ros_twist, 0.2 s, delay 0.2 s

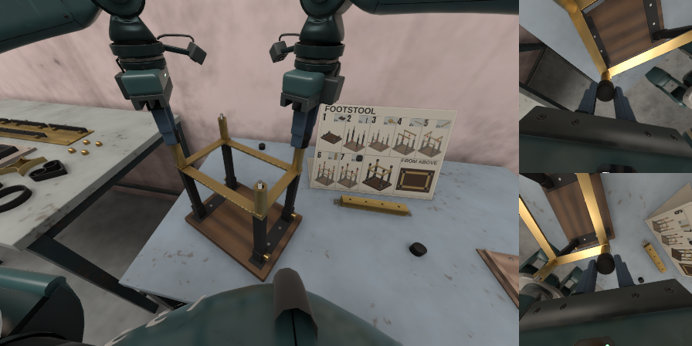R 430 -30 309, 0 0 -100, 86 -51 0, 31. L 406 236 309, 0 0 -100, -91 -41 0, 30. Base. Head 8 42. Camera 112 12 490, 74 10 -67, 14 -99 0

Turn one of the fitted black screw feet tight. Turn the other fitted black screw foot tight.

right_twist: {linear: {x: 0.000, y: 0.000, z: 0.000}, angular: {x: 0.00, y: -0.01, z: -2.23}}
right_gripper: {position: 0.025}
left_twist: {linear: {x: -0.003, y: 0.000, z: 0.000}, angular: {x: -0.01, y: 0.00, z: -2.22}}
left_gripper: {position: 0.025}
cmd_vel: {linear: {x: 0.000, y: 0.000}, angular: {z: 0.00}}
head: {pan: 0.00, tilt: 0.00}
